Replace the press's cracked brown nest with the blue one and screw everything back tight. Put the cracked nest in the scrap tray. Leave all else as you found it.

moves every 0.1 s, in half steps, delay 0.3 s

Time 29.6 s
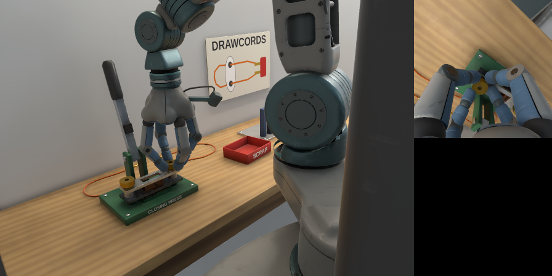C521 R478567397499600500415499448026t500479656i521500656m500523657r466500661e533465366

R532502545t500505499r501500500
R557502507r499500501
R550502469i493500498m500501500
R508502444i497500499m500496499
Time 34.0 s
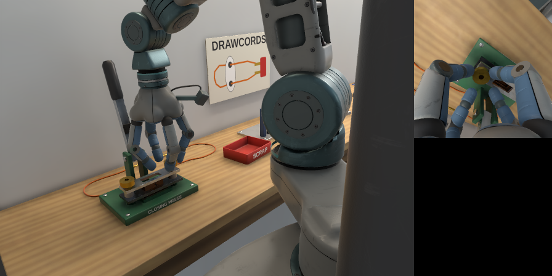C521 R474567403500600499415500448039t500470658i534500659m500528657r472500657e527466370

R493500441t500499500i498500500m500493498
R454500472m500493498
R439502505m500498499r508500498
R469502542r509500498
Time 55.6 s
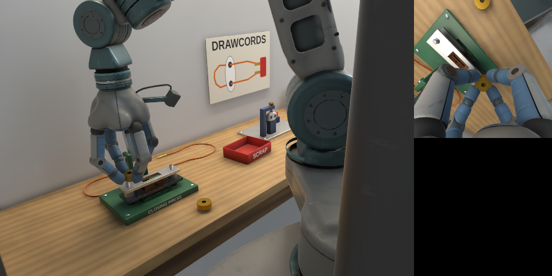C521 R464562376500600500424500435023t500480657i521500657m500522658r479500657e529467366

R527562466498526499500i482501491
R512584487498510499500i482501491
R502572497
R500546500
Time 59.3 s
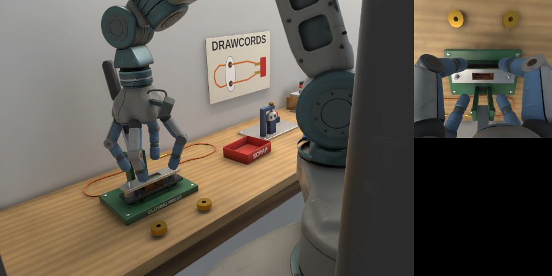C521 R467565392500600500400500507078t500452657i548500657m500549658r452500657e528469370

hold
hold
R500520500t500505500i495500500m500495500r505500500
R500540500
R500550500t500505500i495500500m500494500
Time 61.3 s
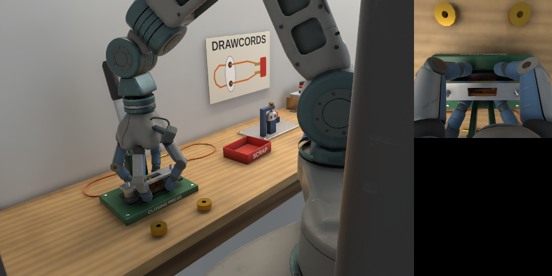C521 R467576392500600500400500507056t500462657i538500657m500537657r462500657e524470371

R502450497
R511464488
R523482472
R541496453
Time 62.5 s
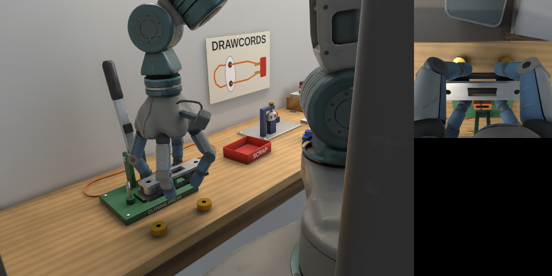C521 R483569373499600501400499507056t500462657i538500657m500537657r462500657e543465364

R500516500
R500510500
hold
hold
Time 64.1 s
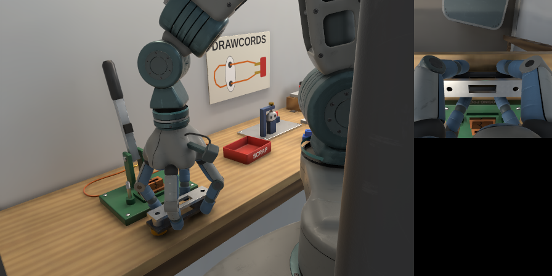C521 R484576372500600500400500507073t500454657i546500657m500546658r454500657e542465364

R451480554
R437494570
R436500575
R446502564
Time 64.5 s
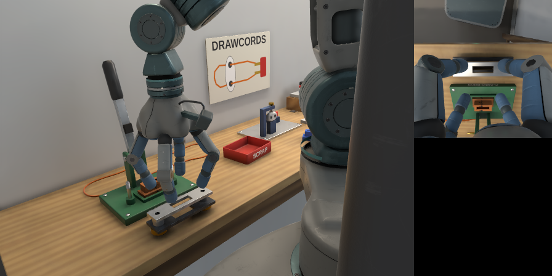C521 R480564376499600500400499507074t500454657i546500657m500546658r454500657e541465364

R465506541
R483510520
hold
R499502502
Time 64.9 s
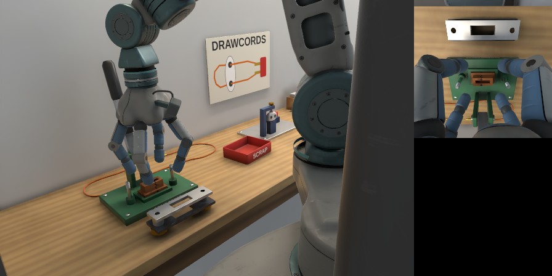C521 R468564390500600500400500507074t500454657i546500657m500546658r454500657e529468369

R500502500
hold
hold
hold
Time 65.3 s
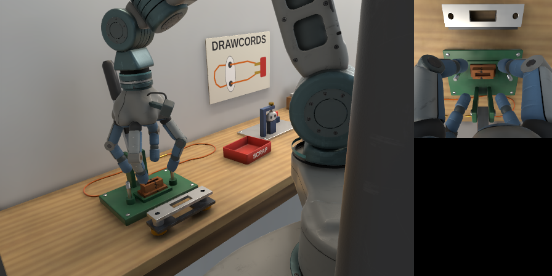C521 R467565392500600500400500507074t500454657i546500657m500546658r454500657e528468370

R500516500t500511501i488500500m500488500r511500501
R500534500
R500544500t500512500i488500500m500488500r512500500e484512508
R501538498t500503499i495500499m500494499r505500499e487514508
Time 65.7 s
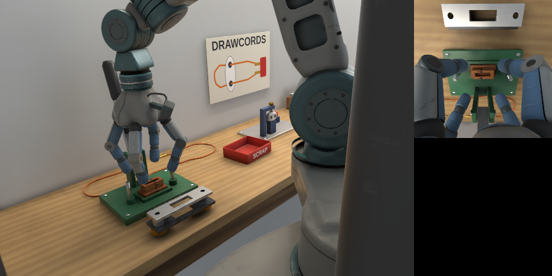C521 R467566392500600500400500507069t500456657i544500658m500544658r456500657e527468370

R501522498t500507498i489500497m500489497r511500497
R500508500t500503499i496500499m500496499r504500499
Rt500507498i491500497m500491497r510500497
Rt500498501i504500501m500504501r497500501
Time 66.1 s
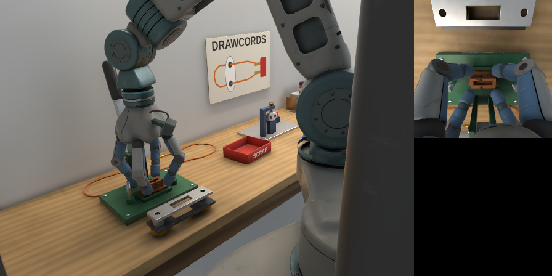C521 R467574392500600500400500507046t500467657i532500657m500532657r467500657e525470371

Ri505500502
Rt500501502i505500502m500499502r500500502
Rm500498501r502500501
Rt500505500m500496500r504500500
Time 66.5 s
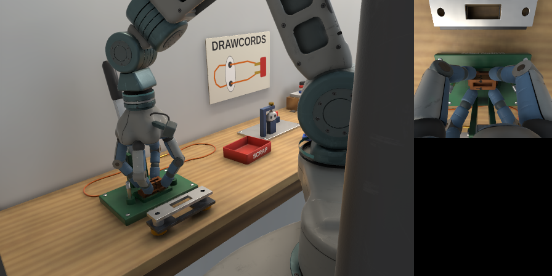C521 R467574392500600500400500507042t500469657i530500656m500530656r470500656e525470371

Rt500506499i501500500m500495500r504500500
Rt500506499r504500500
Rt500503500m500495500r504500500
Rt500502499i496500499m500496498r503500498
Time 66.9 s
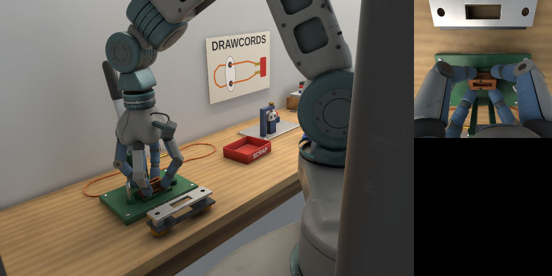C521 R467574392500600500400500507034t500473658i532500657m500527657r473500657e525470371

Rt500506497i489500496m500490495r510500495
Rt500511494i482500493m500484491r516500492
Rt500512495i485500494m500484492r516500493
Rt500511495i489500496
hold
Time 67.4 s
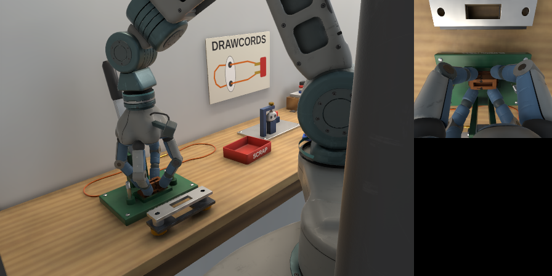C521 R467574392500600500400500507029t500475657i527500655m500523657r476500656e525470371

hold
R500484500
R500466500
R500440500
R502422501
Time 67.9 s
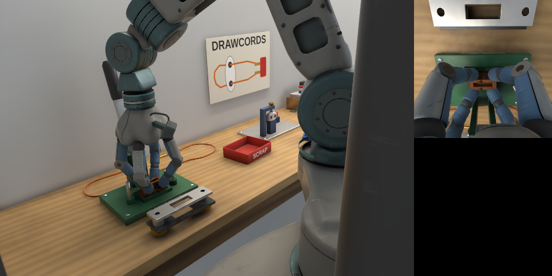C521 R467573392500600500400500507027t500476656i525500655m500523656r477500656e525470371

R509416504
R522424514498498499500
R550452534
R578480552500498500500
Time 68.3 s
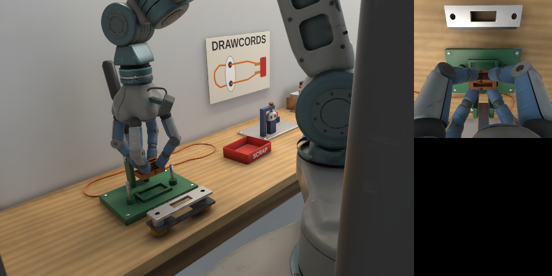C521 R468559392499600500400499507027t500476656i525500655m500523656r477500656e532467369

R595494567500496500500
R599498574
R596502579500496497500
R593502583i489499495m499486493r514499493
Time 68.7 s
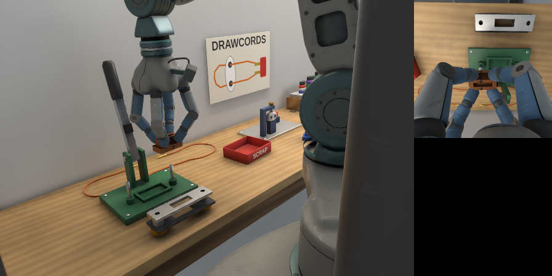C521 R482552402499600500400499505027t500476656i525500655m500523656r477500656e543466368

R591500586501498498500i489499495m499486493r514499493
R589500589501496498500i489499495m499486493r514499493
R585500591i490499496m499486494r514499494
R580500590502496501500i490499496m499486494r514499494
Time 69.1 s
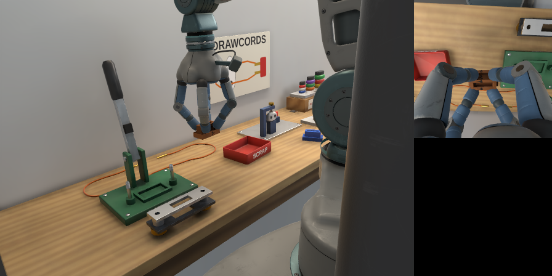C521 R502552419500600499400500503027t500476656i525500655m500523656r477500656e550466369

R569504582i490499496m498486494r514499494
R554512569503498500500i490499495m498486493r514499493e509516539
R531538542i489499495m498486493r515498493
R513560517501500498500i490498495m498486493r515498493
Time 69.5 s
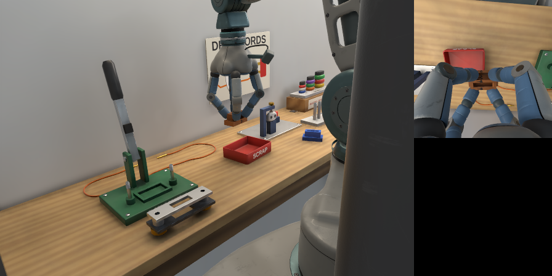C521 R519552437499600499400499500027t500476656i525500655m500523656r476500656e552468376

R500560503i490498496m498486494r514498494
R498544499i490498496m498486494r514498494
R500524500i490498496m498486494r514498494
R500508500i490498495m498486493r515498493
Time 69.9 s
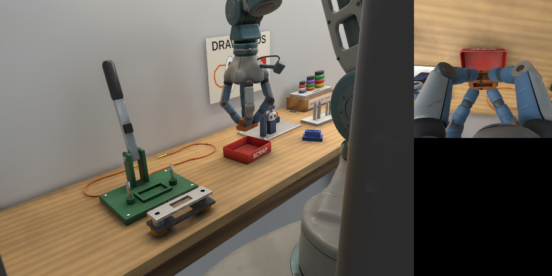C521 R523562443500600499400500499027t500476656i525500655m500523656r477500656e552471383

Ri490498496m498486493r515498493
Ri490498496m498486493r515498493
Ri490498496m498486493r515498493
Ri490498496m498486493r515498493
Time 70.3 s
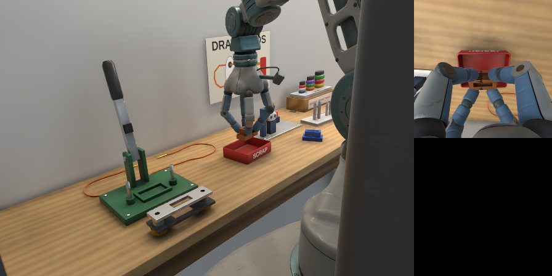C521 R523566443500600500400500499027t500476656i525500655m500523656r476500656e551472383

Ri490498495m498486493r515498493
R498504499i490498496m498486493r515498493
R497514498i490498496m497486493r515498493
R495528496i490498496m497486493r515498493
R497544498i490498496m497486493r515498493
R500546500i490498496m497486494r515498493
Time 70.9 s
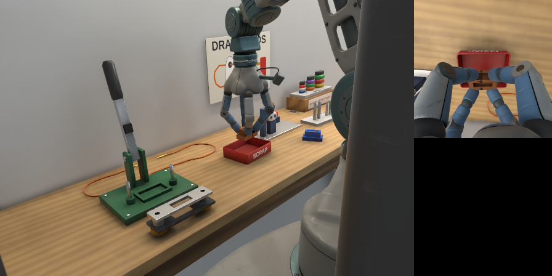C521 R523567443500600500400500500027t500476656i525500655m500523656r477500656e551472384

R500536500i490498496m497486494r515498493
R500522500i490498496m497486494r515498493
R500514500i490498496m497486493r515498493
R500510500i490498496m497486493r515498493
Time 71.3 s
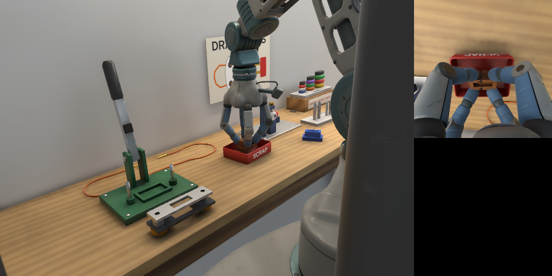C521 R522575443500600500400500500027t500476656i525500655m500523656r477500656e549474387

Ri490498496m497486493r515498493
Ri490498496m497486493r515498493
Ri490498496m497487494r515497493
Ri490497496m497487494r515497493
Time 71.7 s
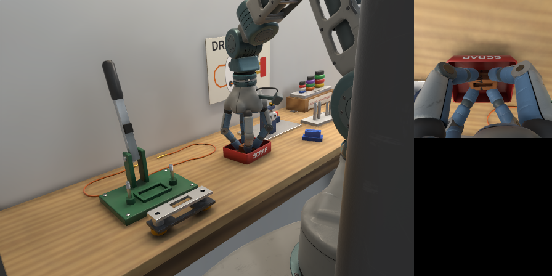C521 R522577443500600500400500500029t500476657i526500655m500523656r476500656e549474388

Rt500508497i493498497m498490496r512498495
Rt500503499i498499499m499497498r504499498
R500502500t500499500i501500500m500501500r499500500
Rt500497500i503500500m500503500r497500500
R500498500t500495500i505500500m500505500r495500500
R500486500t500488500i512500501m500513500r489500500
R500470500t500489501i513500502m500513501r488500501
R503442502500502500500t500493501i506500502m500508501r492500501
R511424505500506500500t500499500i500500501
R538438515500524500500
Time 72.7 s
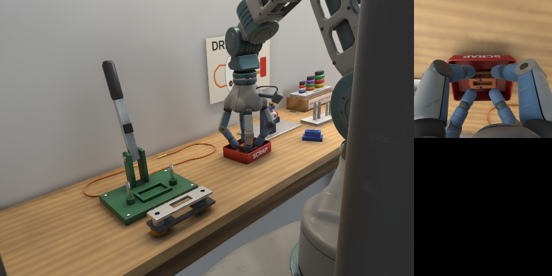C521 R522575443500600500400500499051t500464657i536500656m500534657r466500657e550473386

R568466525500546500500
R596488538498564499500
R610496543500572500500
R614500543500576500500e544514522
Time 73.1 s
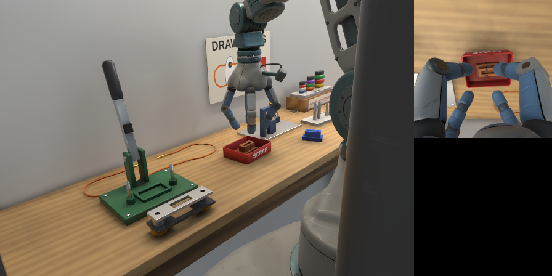C521 R530563446500600500401500517055t500463657i537500657m500537657r463500657e554471383

R616500545500578500500
R617500543500576500500
R608504542500572500500
R587518533501558498500
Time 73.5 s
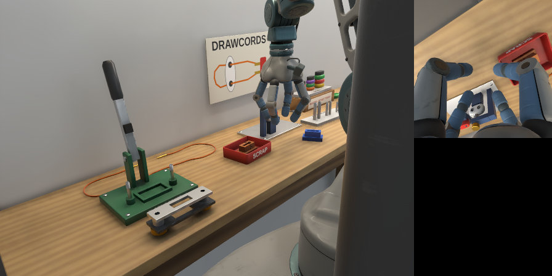C521 R553562455500600500424500565055t500463657i537500657m500537657r463500657e562473387

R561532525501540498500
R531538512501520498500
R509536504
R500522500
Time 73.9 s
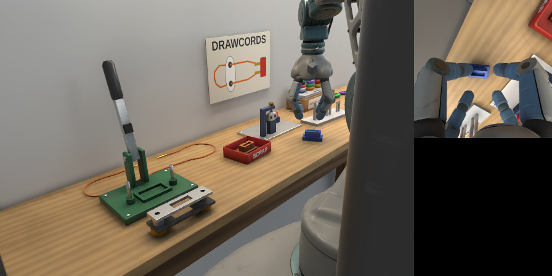C521 R572566462500600500458500591055t500463657i537500657m500537657r463500657e569477394

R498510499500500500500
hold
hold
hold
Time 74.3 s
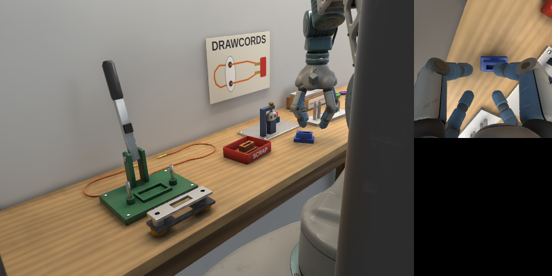C521 R573571462500600500461500592055t500463657i537500657m500537657r463500657e569479396

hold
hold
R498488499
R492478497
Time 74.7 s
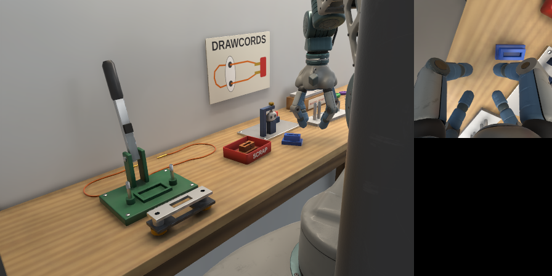C521 R573571462500600500461500592055t500463657i537500657m500537657r463500657e569479396

R469482492
R443492483
R425498478
R425502478
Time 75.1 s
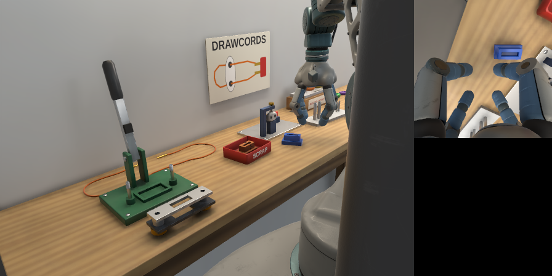C521 R571568462500600500461500592055t500463657i537500657m500537657r463500657e568477394

R452512485
R479520495
R497516500
R500508500
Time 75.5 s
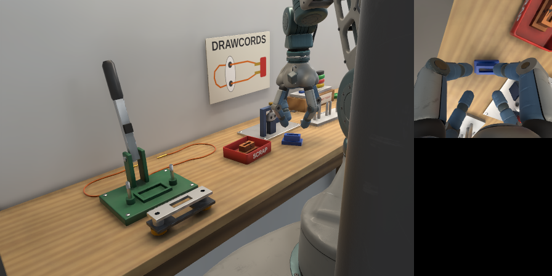C521 R557568457500600500461500592055t500463657i537500657m500537657r463500657e562475391

hold
hold
hold
R500514500t500504500i496500500m500495500r505500500
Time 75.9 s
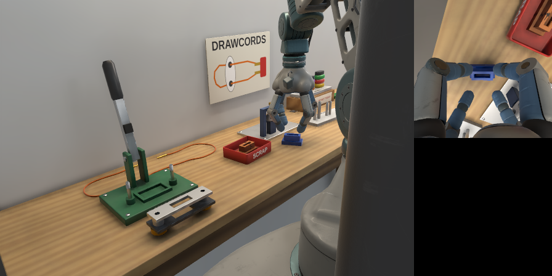C521 R557571457500600500461500592055t500463657i537500657m500537657r463500657e562475392

R500530500
R500536500t500504500i496500500m500495500
R500532500t500504500i496500500m500495500r505500500
R500520500t500504500i496500500m500495500r505500500
Rt500504500i496500500m500495500
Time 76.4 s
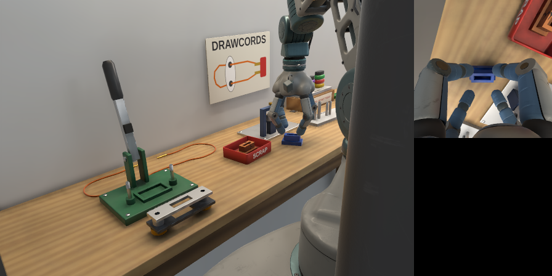C521 R557575457500600500461500592047t500467657i533500657m500533657r467500657e562476394

Rt500504500i496500500m500495500r505500500
Rt500504500i496500500m500495500r505500500
Rt500504500i496500500m500495500
Rt500499500i496500500m500498500r502500500
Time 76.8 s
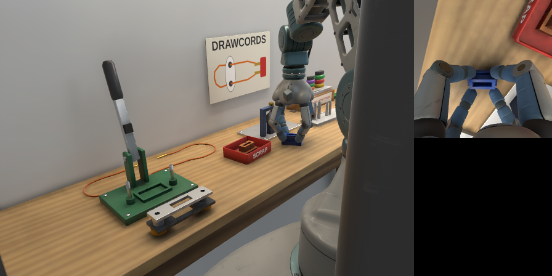C521 R557578457500600500461500592037t500472657i529500657m500528657r471500657e562477395

Rt500503498i495500498m500494497r506500497
Rt500508496i488500494m500487493r513500494
Rt500512495i483500492m500482491r518500492
hold
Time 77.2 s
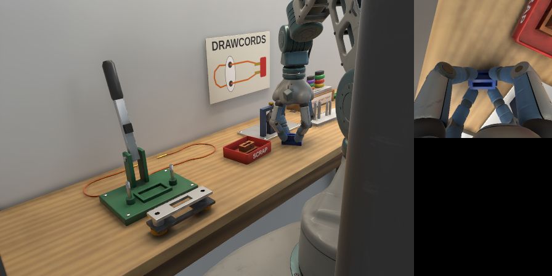C521 R557578457500600500461500592033t500473657i527500658m500525658r474500658e562477395

Rr515500493
R500494500
R500482500e507498490
R500454500
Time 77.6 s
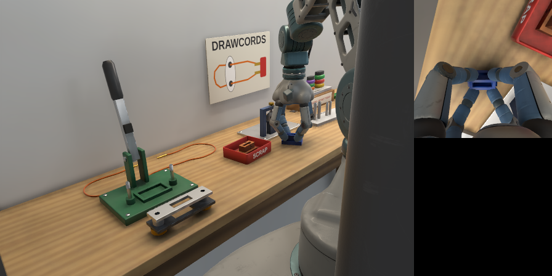C521 R557578457500600500461500592028t500476656i525500656m500523656r477500656e562477395

R501418498
R494398495
R484396488500496500500
R464420471500486500500
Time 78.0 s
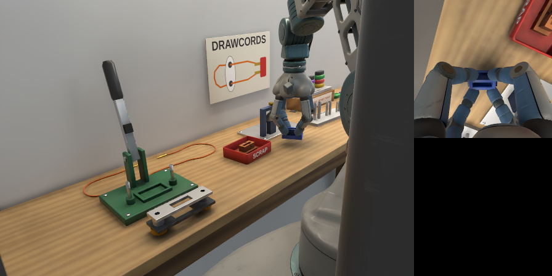C521 R557569457500600500461500592028t500476656i525500656m500523656r477500656e562475391

R436456449500476500500
R414484431498468499500
R405496423498466499500
R403500422497464500500
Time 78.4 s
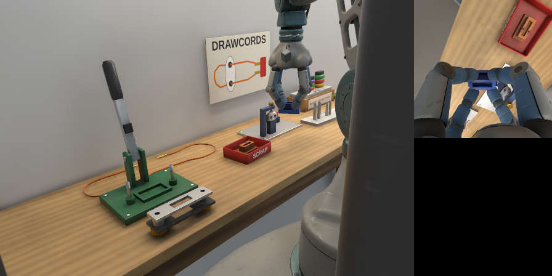C521 R549552451500600501453499588028t500476656i525500656m500523656r477500656e560470382

R403500422499464502500
R402500424499464502500
R400500423500464500500e490496473
R399500424498464499500
